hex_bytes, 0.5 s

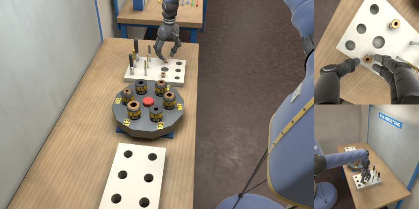R 51 726 1132, -3 100 -1, -91 -3 -42, 35, tips 0 -29 176, 15 28 178, -15 28 178. Base. Camera 805, 0 70 72, 100 0 0

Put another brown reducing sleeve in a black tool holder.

80D807875800800800C54800800800800800800800800800800800800
